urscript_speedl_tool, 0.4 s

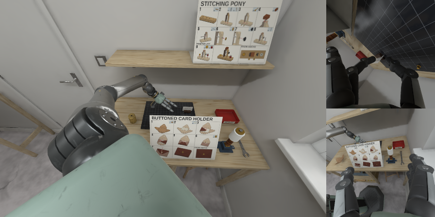R 426 296 -29, -17 46 87, 98 16 10, 126, tips 0 -75 145, 23 74 147, 0 74 147, -23 74 147. L 46 648 619, 68 72 -13, -42 52 74, 22, tips 0 21 145, 23 -98 134, 0 -19 146, -23 -97 134. Base. Head 48 47. Camera 754, 0 73 68, 100 0 0

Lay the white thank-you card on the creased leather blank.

speedl(in_tool([0.000, 0.000, 0.000, 0.00, 0.00, 0.00]), a=5) # right
rq_move(0) # right
set_thumb([0.000, 0.000, 0.000]) # right
set_index([0.000, 0.000, 0.000]) # right
set_middle([0.000, 0.000, 0.000]) # right
set_ring([0.000, 0.000, 0.000]) # right
speedl(in_tool([-0.112, -0.029, 0.086, -0.22, 0.06, 1.00]), a=5) # left
rq_move(209) # left
set_thumb([0.000, 0.000, 0.000]) # left
set_index([0.000, -0.007, -0.008]) # left
set_middle([0.000, 0.000, 0.000]) # left
set_ring([0.000, -0.007, -0.007]) # left
set_base([0.000, 0.000, 0.000])
set_head([0.00, 0.00])
